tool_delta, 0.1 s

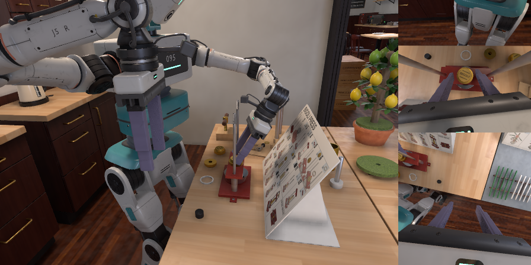R -104 234 435, 0 100 0, -13 0 -99, 71. L 113 456 799, -50 87 2, 4 0 100, 67. Base. Camera 571, -2 41 91, 100 6 0

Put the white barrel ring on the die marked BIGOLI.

R507454525500500480494 L499501463500500500500 B500500500
